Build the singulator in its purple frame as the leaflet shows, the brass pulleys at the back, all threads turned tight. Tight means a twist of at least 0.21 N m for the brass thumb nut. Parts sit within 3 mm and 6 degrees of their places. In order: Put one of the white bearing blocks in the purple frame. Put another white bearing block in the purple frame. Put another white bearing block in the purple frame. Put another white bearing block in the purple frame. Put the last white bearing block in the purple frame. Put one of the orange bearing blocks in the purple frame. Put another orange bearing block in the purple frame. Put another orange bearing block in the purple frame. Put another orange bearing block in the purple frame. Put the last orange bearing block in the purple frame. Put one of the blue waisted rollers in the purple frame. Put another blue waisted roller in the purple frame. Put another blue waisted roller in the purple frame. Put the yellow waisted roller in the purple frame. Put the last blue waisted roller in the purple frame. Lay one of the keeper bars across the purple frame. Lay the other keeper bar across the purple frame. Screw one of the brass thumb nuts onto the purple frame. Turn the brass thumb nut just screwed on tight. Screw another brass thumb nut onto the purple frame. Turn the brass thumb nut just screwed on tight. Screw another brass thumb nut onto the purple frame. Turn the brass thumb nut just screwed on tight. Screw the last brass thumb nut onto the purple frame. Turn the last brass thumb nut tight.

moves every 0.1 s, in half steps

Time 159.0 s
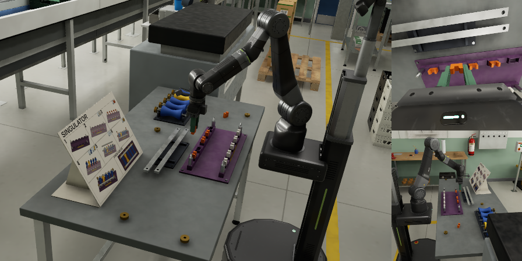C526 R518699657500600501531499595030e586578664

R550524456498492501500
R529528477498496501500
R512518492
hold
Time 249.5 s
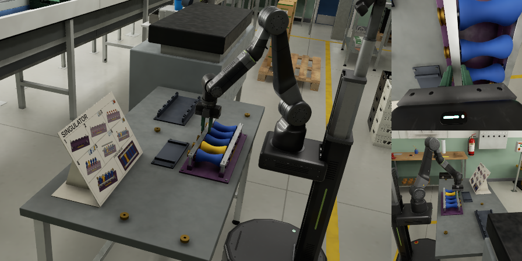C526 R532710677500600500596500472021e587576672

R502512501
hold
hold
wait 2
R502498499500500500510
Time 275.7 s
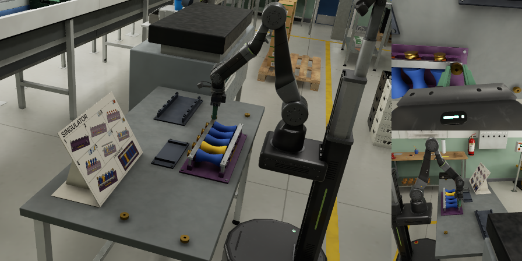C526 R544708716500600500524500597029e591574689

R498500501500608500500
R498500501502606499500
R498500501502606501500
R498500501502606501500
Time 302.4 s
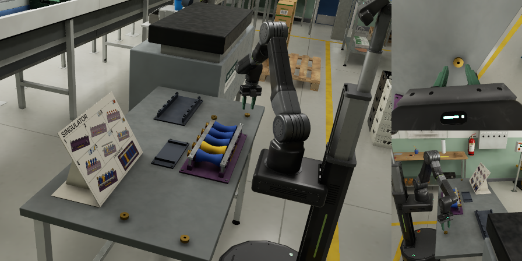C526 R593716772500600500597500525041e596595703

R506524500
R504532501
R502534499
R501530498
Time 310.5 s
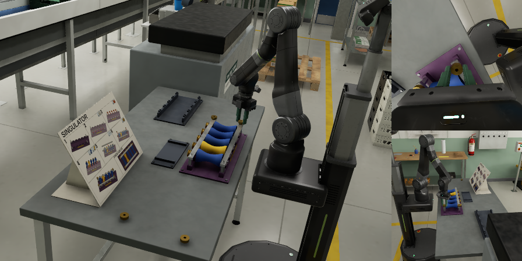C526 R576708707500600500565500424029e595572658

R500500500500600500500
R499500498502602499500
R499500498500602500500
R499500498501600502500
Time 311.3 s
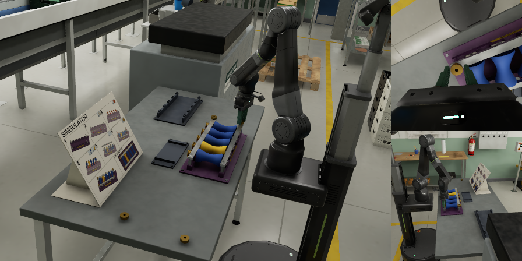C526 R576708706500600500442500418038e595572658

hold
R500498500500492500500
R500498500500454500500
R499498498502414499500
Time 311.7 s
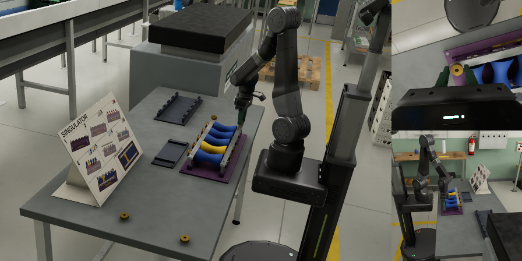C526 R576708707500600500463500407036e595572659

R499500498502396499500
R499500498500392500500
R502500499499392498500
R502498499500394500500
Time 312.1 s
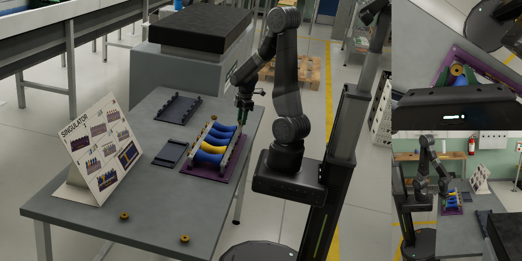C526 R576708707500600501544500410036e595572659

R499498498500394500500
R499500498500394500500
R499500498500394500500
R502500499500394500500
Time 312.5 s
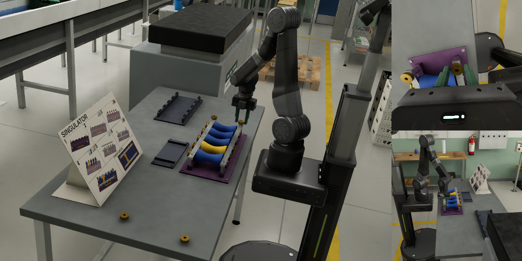C526 R576708707499600500595501470036e595572659

R501498498500392500500
R499498498499392498500
R499500498502394499500
R500500500500394500500
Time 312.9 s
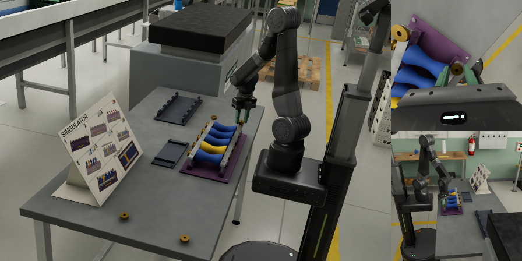C526 R576708707500600500591500541036e595572658

R502498499500394500500
R499500498500394500500
R499500498502392499500
R500500500502392499500
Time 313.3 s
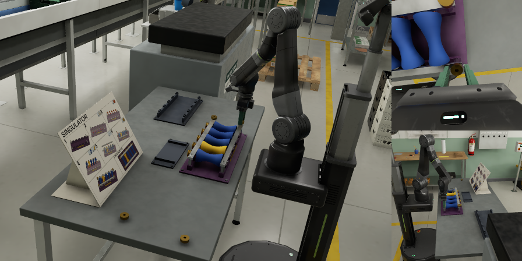C526 R576708707500600501522499598036e595572659

R501498498500394500500
R501498498499394498500
R499500498500394500500
R499500498500394500500
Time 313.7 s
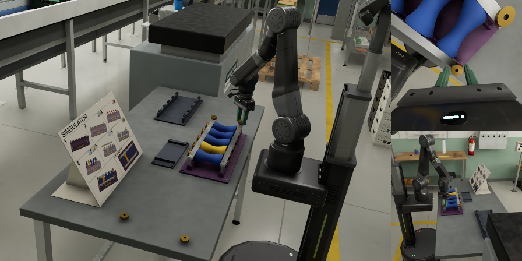C526 R576708706500600500453500588036e595572659

R500498500502394499500
R500498500502392499500
R501500498500392500500
R501500498500394500500
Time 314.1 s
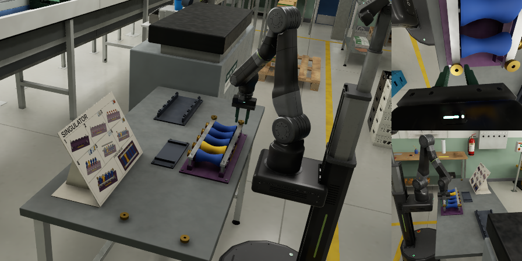C526 R576708706500600500401500515036e595572658

R499500498500394500500
R499500498500400500500
R500498500500438500500
R502498499
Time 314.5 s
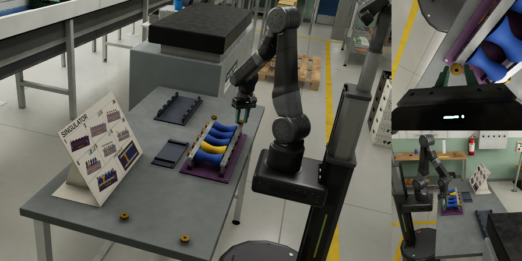C526 R576708707500600500409500459036e595572659

hold
R499500498500500500464
hold
hold
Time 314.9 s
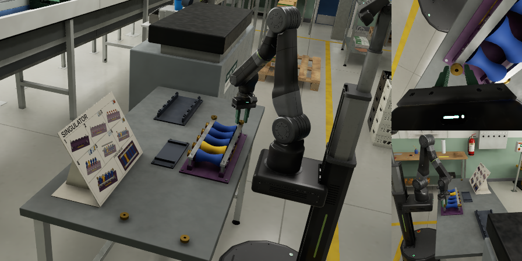C526 R576708707500600500409500458036e595572659

hold
hold
hold
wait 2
R499500498500546500500
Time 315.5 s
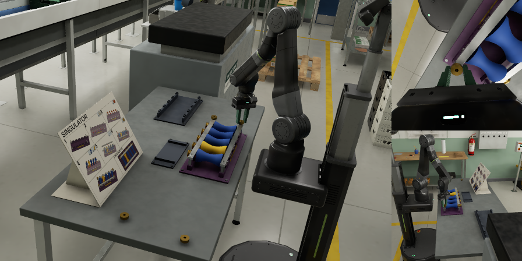C526 R576708707500600500407500462029e595572659

R499500498500592500500
R499500498500606500500
R499500498500606500500
R499500498500606500500
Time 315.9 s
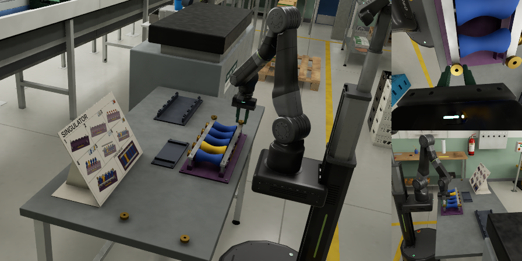C526 R576708707500600500409500541029e595572659

R499500498500608500500
R499500498500608500500
R499500498500606500500
R499500498500606500500
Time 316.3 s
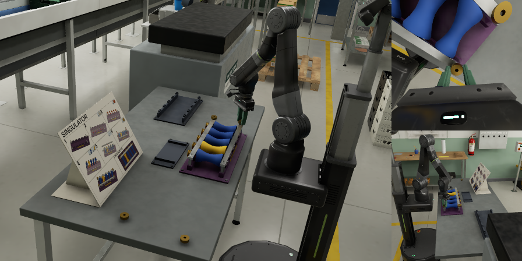C526 R576708707500600500468500595029e594572659

R499500498500606500500
R499500498500608500500
R499500498500608500500
R499500498501606502500
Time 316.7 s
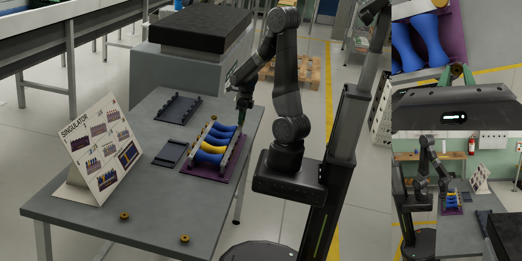C526 R576708707500600500539500592029e594572659

R499500498501606502500
R499500498500608500500
R499500498500608500500
R499500498500606500500
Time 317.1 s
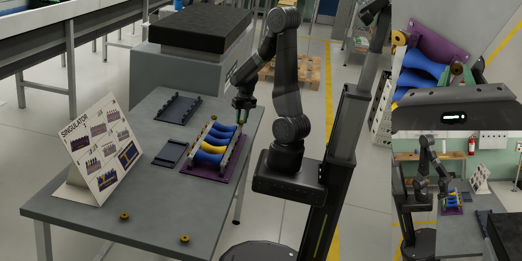C526 R576708707500600500597500524029e594572659

R499500498500606500500
R499500498501606502500
R499500498501606502500
R499500498500608500500
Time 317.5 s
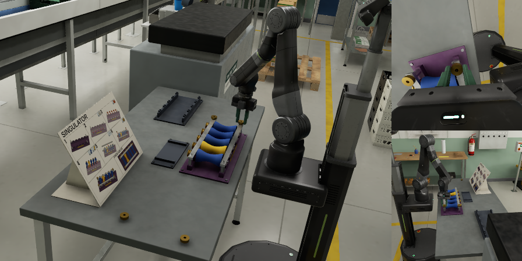C526 R576708707500600500584500446029e594572659

R499500498500608500500
R499500498501606502500
R499500498501606502500
R499500498501608502500
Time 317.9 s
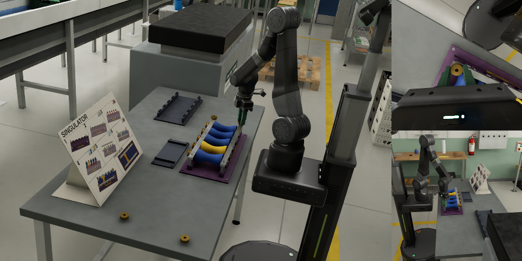C526 R576708707500600500517500402029e594572659

R499500498500608500500
R499500498500606500500
R499500498500598500510
R499500498500562500507
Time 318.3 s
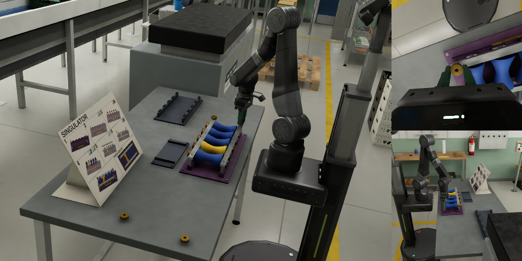C526 R576708707500600500446500416029e594572659

hold
hold
R502498499500492500500
R502498499500454500500
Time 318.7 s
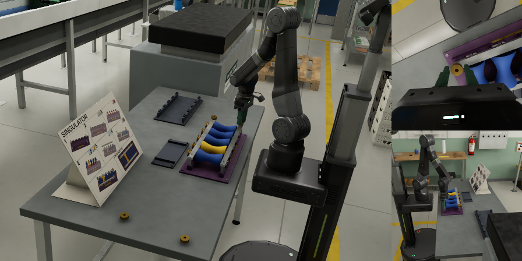C526 R576708707500600500448500414036e594572659

R499500498500414500500
R499500498500396500500
R499500498500394500500
R502498499500394500500
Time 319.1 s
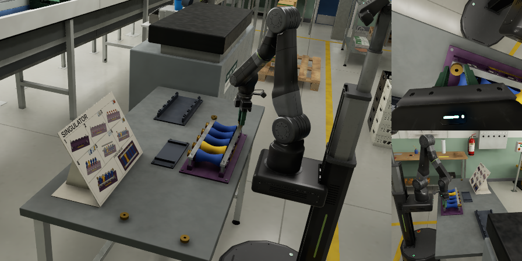C526 R576708707500600500524500403036e594572659

R502498499500394500500
R499500498500394500500
R499500498500392500500
R499500498500392500500
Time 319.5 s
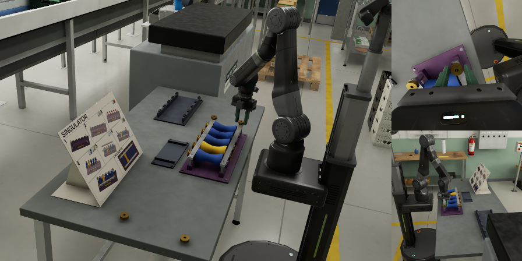C526 R576708707500600500582500443036e594572659

R501498498500394500500
R501498498500394500500
R500500500500394500500
R500500500500394500500
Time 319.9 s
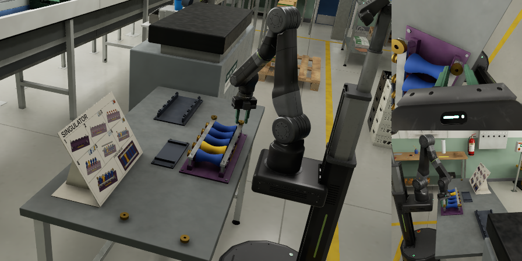C526 R576708707500600500595500531036e594572659

R499500498500392500500
R501498498500392500500
R501498498502394499500
R500500500502394499500
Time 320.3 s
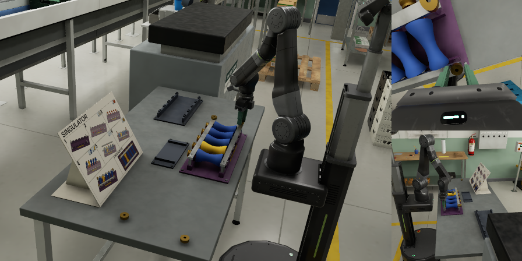C526 R576708707500600500551500586036e595572659

R499500498499394498500
R499500498499394498500
R500498500500392500500
R502498499500392500500
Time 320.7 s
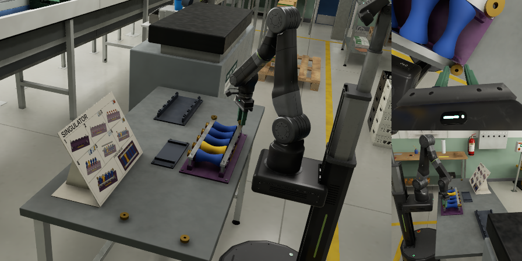C526 R576708707500600500461500592036e594572659

R501500498500394500500
R499500498500394500500
R499498498500394500500
R500498500500394500500
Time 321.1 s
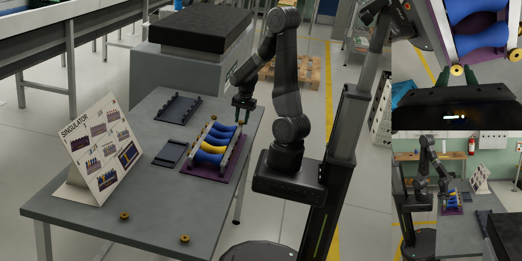C526 R576708706500600500406500535036e594572659

R500500500500394500500
R499500498500392500500
R501500498501400502500
R501498498501440502500
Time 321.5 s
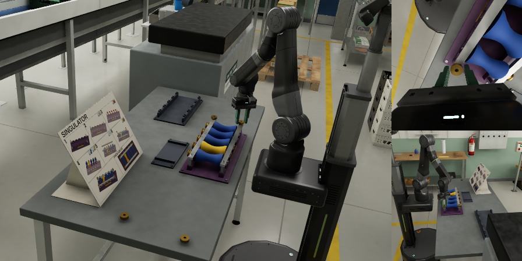C526 R576708707500600500408500462036e594572659

R499498498500480500500
hold
R500500500500500500464
R502500499
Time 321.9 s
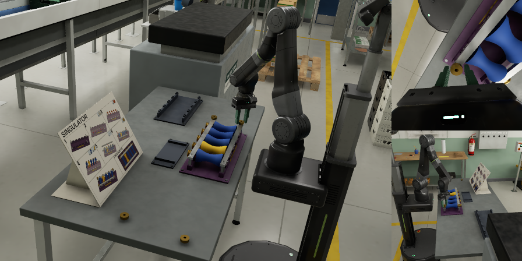C526 R576708707500600500409500458036e594572659

hold
hold
hold
hold
R499500498500546500500
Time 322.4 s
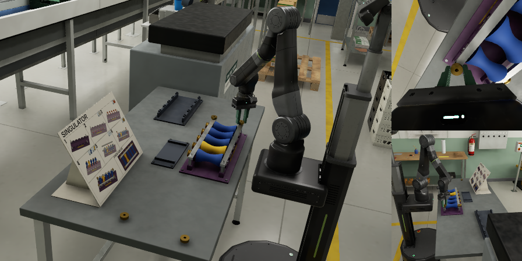C526 R576708707500600500407500463029e594572659

R499500498500592500500
R499500498500606500500
R499500498500606500500
R499500498500606500500
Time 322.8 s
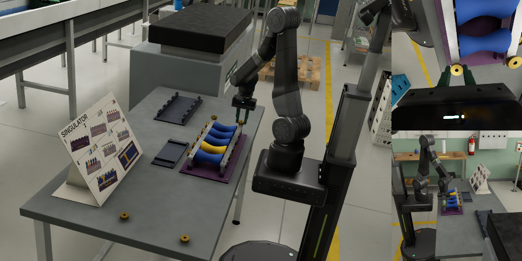C526 R576708707500600500409500541029e594572659

R499500498500606500500
R499500498500606500500
R499500498500608500500
R499500498500608500500
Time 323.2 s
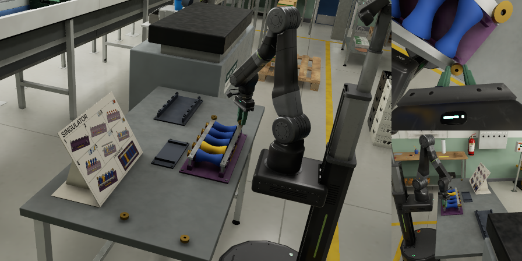C526 R576708707500600500468500595029e594572659

R499500498500606500500
R499500498500606500500
R499500498500608500500
R499500498500608500500
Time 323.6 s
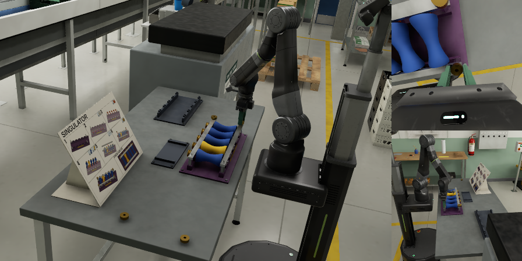C526 R576708707500600500548500588029e594572659

R499500498500606500500
R499500498500606500500
R499500498500606500500
R499500498501608502500
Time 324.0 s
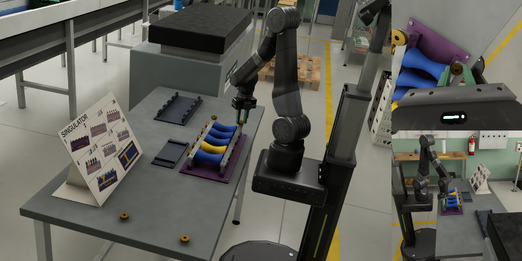C526 R576708707500600500594500535029e594572659

R500500500501608502500
R500500500500606500500
R499500498500606500500
R499500498500608500500
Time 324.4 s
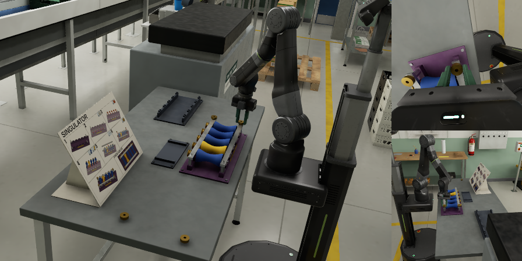C526 R576708707500600500584500446029e594572659

R499500498500608500500
R499500498501606502500
R500500500501606502500
R502500499500606500500
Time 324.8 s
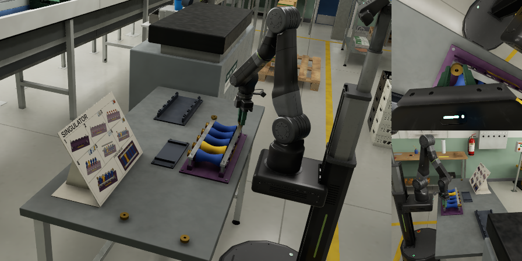C526 R576708707500600500527500404029e594572659

R501500498500606500500
R501500498500608500500
R501500498500600500510
R501500498500562500507
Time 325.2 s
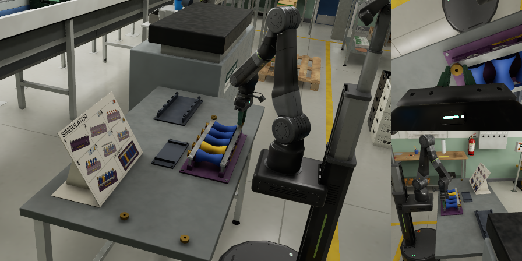C526 R576709707500600500445500416029e594572659

hold
hold
R500498500500492500500
R500498500500454500500
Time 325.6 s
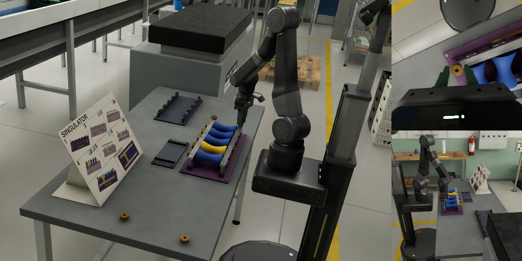C526 R577709707500600500444500417036e594572659

R499500498500414500500
R499500498500396500500
R499500498500394500500
R500498500500394500500
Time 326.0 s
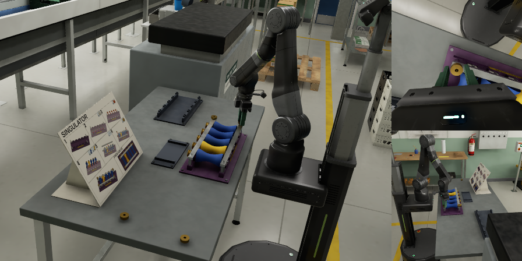C526 R576709707500600500524500403036e594572659

R500498500500392500500
R501500498500392500500
R501500498500394500500
R499498498500394500500
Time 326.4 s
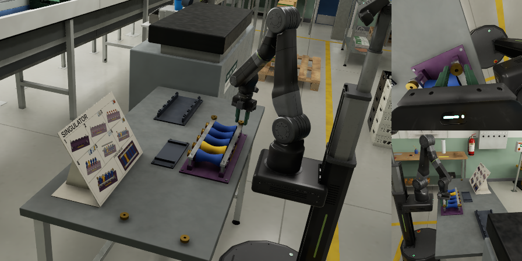C526 R576709707500600500588500452036e594572659

R500498500500394500500
R500500500500394500500
R499500498500394500500
R501500498500392500500
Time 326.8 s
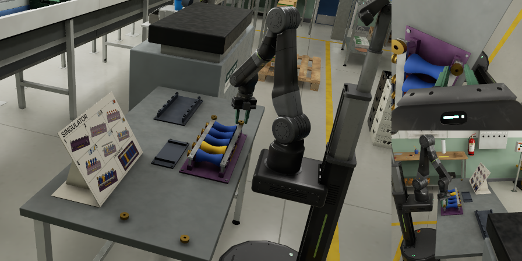C526 R576709707500600500598500521036e594572659

R501500498500392500500
R499498498500394500500
R499498498502394499500
R500500500502394499500
